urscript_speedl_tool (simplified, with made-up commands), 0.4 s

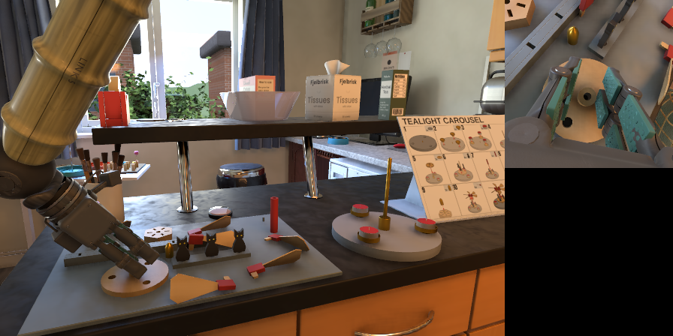R -199 264 507, 49 77 40, 63 1 -78, 30. Base. Camera 311, 0 21 98, 100 0 0

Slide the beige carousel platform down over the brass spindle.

speedl(in_tool([0.016, -0.002, -0.016, 0.00, 0.00, 0.00]), a=5)
rq_move(255)
set_base([0.000, 0.000, 0.000])
